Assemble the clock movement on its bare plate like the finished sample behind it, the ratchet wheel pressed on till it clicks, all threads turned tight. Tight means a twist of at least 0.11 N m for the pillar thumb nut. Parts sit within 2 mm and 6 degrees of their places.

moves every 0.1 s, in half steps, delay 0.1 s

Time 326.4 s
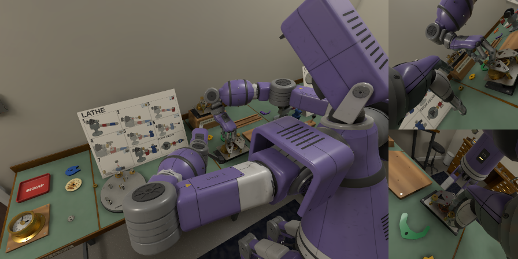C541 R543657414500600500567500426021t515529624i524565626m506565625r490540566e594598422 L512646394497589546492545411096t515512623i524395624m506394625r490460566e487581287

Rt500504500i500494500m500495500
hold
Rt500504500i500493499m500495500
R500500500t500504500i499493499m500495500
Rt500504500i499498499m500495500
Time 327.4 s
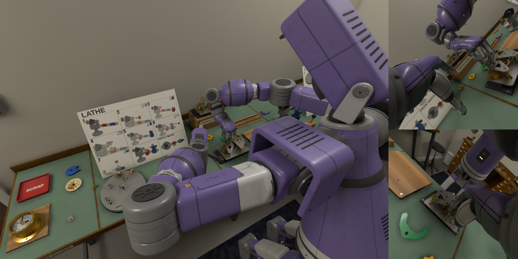C541 R543657414500600500567500426010t515534624i524559625m506559625r490540564e594598422 L512646394497589546492545411096t515512623i524395624m506394625r490460566e487581287

R500500502500598500500m500495498r500500497e577508551
R502500502500608502500t502512496m500494497
R502500502500612502500t502513495i498492497m500493496r500500497e605506553
R502500500500614500500t503515495m499492496
R500500500498610500500r500501497e602490535
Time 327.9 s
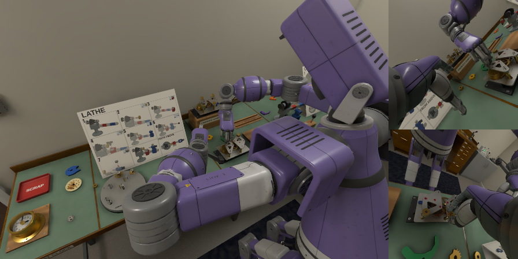C541 R544657414500600501490501400009t514535624i525558626m507560625r490540560e614599434 L512646394497589546492545411096t515512623i524395624m506394625r490460566e487581287

R500500500500608502500
R500500500500598502500t503513496m500493498r500501498e566448520
R500500500500578502500t504514495i497492497m500494497r500501498e533422511
R500500500500566502500t504515495r500501499e510414503
R500500500500558502500r500501499
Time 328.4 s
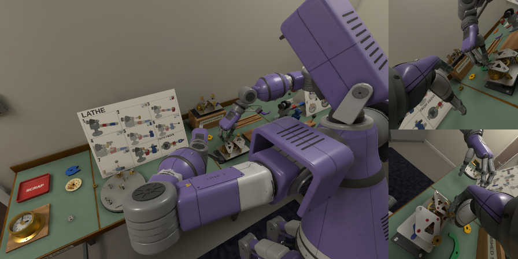C541 R544657414501600501415501447009t514535624i525558625m506558625r490541557e633588440 L512646394497589546492545411096t515512623i524395624m506394625r490460566e487581287

R502500500498558500500i498491497m500494498r500501499
R502500498498558500500
R500500498500558500500
R500500498500560500500
R500500498500574500500e484534499
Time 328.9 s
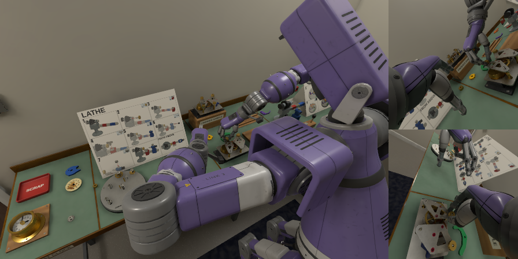C541 R544657414501600500400501498009t514535624i524559625m505559625r490543555e633580440 L512646394497589546492545411096t515512623i524395624m506394625r490460566e487581287

R498500498500594500500
R498500498500610500500e434536486
R498498498500614500500
R498498498502614500500e405532469
R498500500502612498500
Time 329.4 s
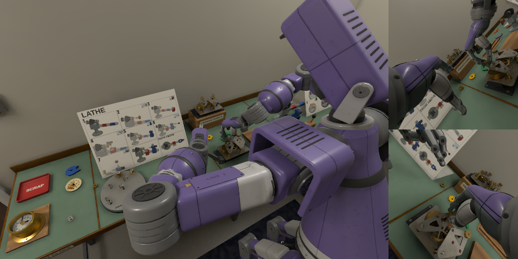C541 R544657414500600499433501575009t514535624i524559626m506558625r490543555e621589438 L512646394497589546491545411096t515512623i524395624m506394625r490460566e487581287

R498498498502586498500
R498498498502542498500
hold
Rt505515495m500493497
Rt505514495m500494497
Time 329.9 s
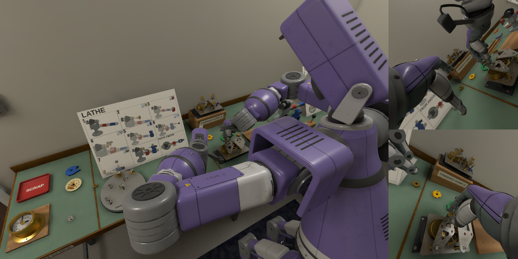C541 R544657414500600500486500599009t513535624i524558625m506558625r490543555e608595432 L512646394497589546492545411096t515512623i524395624m506394625r490460566e487581287

R500498500500498500500t502507498i499496498m500497498
R500498500500496500500t499500500i500501500m500501500
R500498500498468498500t500499500e523482512
R500500500498424498500t500499500i500502500m500502500
R500500500500396500500t500498500i500502500m500502500e582466537
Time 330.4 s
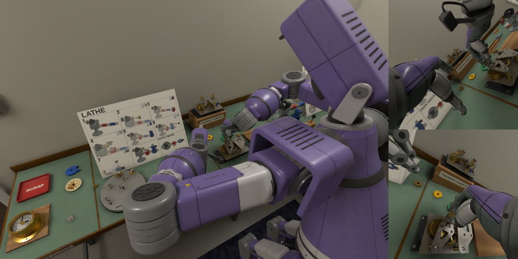C541 R544657414500600500476500597012t513533624i524560626m505560625r490543555e609594433 L512646394497589546492545411096t515512623i524395624m506394625r490460566e487581287

R504500500500390500500t500497500i500503500m500503500
R504500502498392500500t500497500i500503500m500503500e587468524
R502500502498388500500t500498500i500503500r500500501
R500500502498404500500t501499500m500502500r500498505
R500500502498426500500m501501500r500498507e516454501
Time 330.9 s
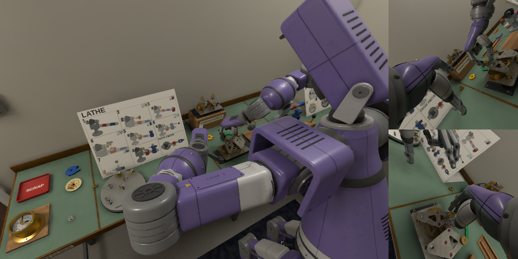C541 R544657413501600500406501533019t513529624i524563625m505564625r490543555e630585440 L512646394497589546492545411096t515512623i524395624m506394625r490460566e487581287

R500500502498440500500r500498508e495442494
R500500502498446500500
R498498502500448500500t501499500r500500504e494482497
R496500502500448500500r500500502e507532505
R498500502498448500500e513568509
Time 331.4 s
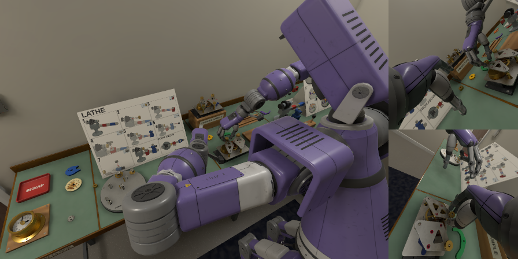C541 R544657414501600501403501475020t514529624i524564626m506565625r490540565e631574439 L512646394497589546492545411096t515512623i524395624m506394625r490460566e487581287

R502500500498448500500e513582507
R502500500500442500500e498584500
R500502500500420500500
R498502500500404500500
R498500500500392500500
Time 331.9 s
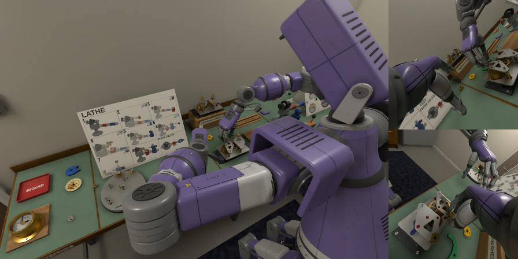C541 R544657414501600500431501428021t515528624i524564626m506565625r490540566e630594439 L512646394497589546492545411096t515512623i524395624m506394625r490460566e487581287

R498500500500388500500e398514463
R498500498500390500500
R498500498502390500500e395490447
R498500500502388500500
R496498500502400500500
